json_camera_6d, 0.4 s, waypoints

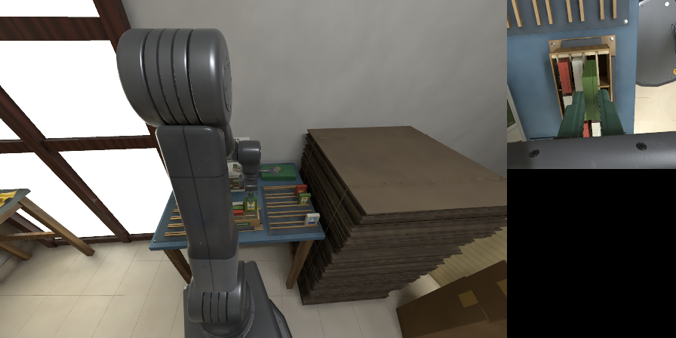R -12 117 701, 0 77 64, 7 63 -77, 15. Base. Camera 1530, 0 -77 -63
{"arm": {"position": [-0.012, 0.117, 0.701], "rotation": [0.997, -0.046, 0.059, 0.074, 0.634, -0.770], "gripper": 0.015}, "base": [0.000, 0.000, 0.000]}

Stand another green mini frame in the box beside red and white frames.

{"arm": {"position": [-0.013, 0.151, 0.730], "rotation": [0.997, -0.045, 0.059, 0.075, 0.632, -0.771], "gripper": 0.008}, "base": [0.000, 0.000, 0.000]}
